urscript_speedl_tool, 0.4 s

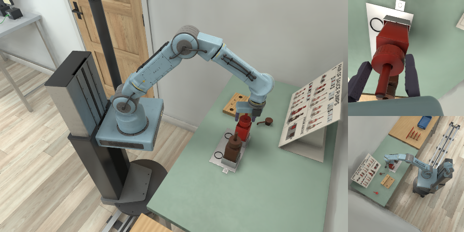R 311 767 712, 0 100 1, 100 0 -9, 60. Base. Camera 925, -3 72 70, 100 4 0

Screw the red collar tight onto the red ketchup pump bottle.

speedl(in_tool([0.052, -0.027, 0.001, 0.01, 0.00, -2.11]), a=5)
rq_move(42)
set_base([0.000, 0.000, 0.000])
